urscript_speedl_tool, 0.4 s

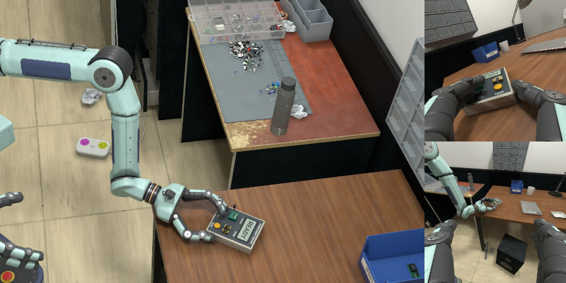R -322 1304 938, 83 42 36, 38 2 -92, 152, tips 0 -92 177, 15 90 178, -15 90 178. L 138 1553 1170, 93 14 -35, -38 29 -88, 65, tips 0 45 176, 15 -29 177, -15 -55 178. Camera 1593, 6 72 69, 100 -8 0

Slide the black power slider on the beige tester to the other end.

speedl(in_tool([0.000, 0.000, 0.000, 0.00, 0.00, 0.00]), a=5) # right
rq_move(0) # right
set_thumb([0.000, 0.000, 0.000]) # right
set_index([0.000, 0.000, 0.000]) # right
set_middle([0.000, 0.000, 0.000]) # right
speedl(in_tool([0.032, -0.011, -0.050, 0.00, 0.00, 0.00]), a=5) # left
rq_move(124) # left
set_thumb([0.000, 0.018, 0.001]) # left
set_index([0.000, -0.035, 0.002]) # left
set_middle([0.000, -0.014, -0.001]) # left
